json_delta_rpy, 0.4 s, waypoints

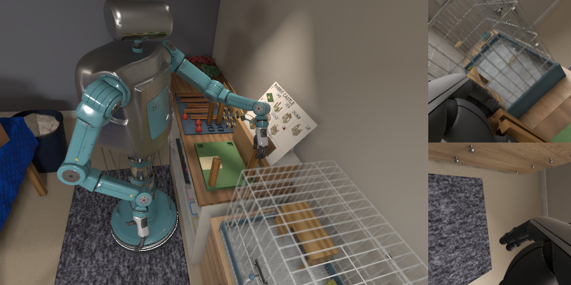R 156 -361 732, -53 -18 -83, 74 -57 -35, 96, tips 15 -12 123, 21 106 124, 4 106 125. L 594 84 1034, 0 1 -100, -49 87 0, 24, tips 14 -28 124, 20 -67 125, 4 -67 125. Base. Camera 493 -785 1774, -10 75 -65, 95 26 15

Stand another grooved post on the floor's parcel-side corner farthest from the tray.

{"right": {"position": {"x": -0.1, "y": 0.0, "z": -0.1}, "thumb": {"thumb_x": -0.1, "thumb_y": 0.0, "thumb_z": 0.0}, "middle": {"middle_x": -0.1, "middle_y": 0.0, "middle_z": 0.0}}, "left": {"position": {"x": -1.3, "y": -0.5, "z": -13.5}, "rotation": {"roll": -0.5, "pitch": 0.1, "yaw": 0.0}, "grip": 0.10, "thumb": {"thumb_x": 2.7, "thumb_y": -32.1, "thumb_z": -13.0}, "index": {"index_x": 0.7, "index_y": 22.5, "index_z": -8.0}, "middle": {"middle_x": 0.4, "middle_y": 12.4, "middle_z": -4.3}}}
